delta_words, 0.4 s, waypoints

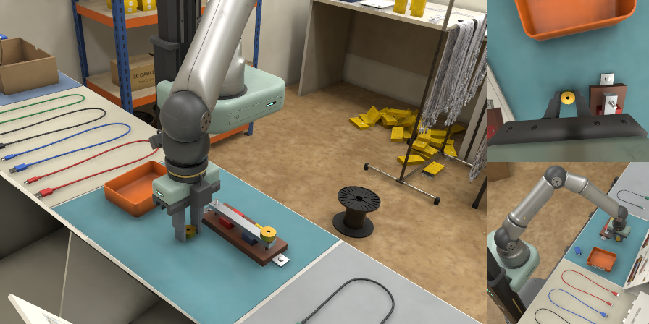R -70 521 613, 1 100 0, 69 0 72, 26. Base. Camera 1337, 3 52 85, 100 -5 0

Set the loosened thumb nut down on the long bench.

R right 0 tipaway 0 open 14 B500500500
